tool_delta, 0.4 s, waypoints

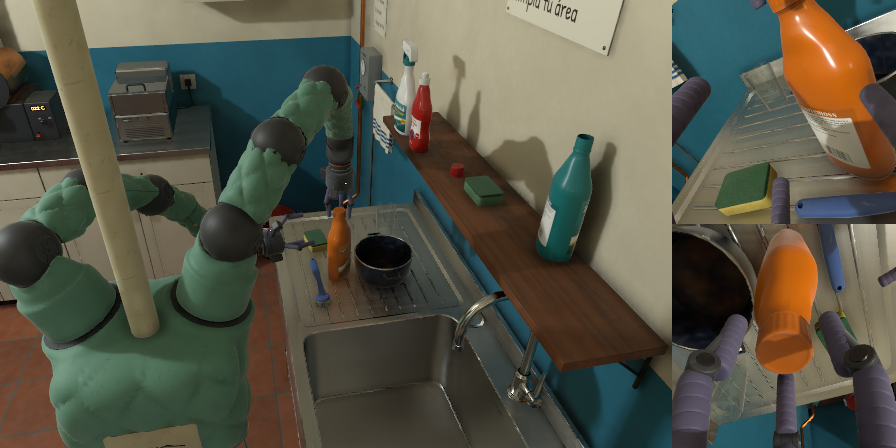R 12 828 1322, 0 100 0, -93 0 -36, 56. L -90 903 1315, 90 0 43, 43 0 -90, 102. Camera 1970, 0 55 83, 100 0 0

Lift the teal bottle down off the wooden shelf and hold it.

R534487436507497516507 L500500500
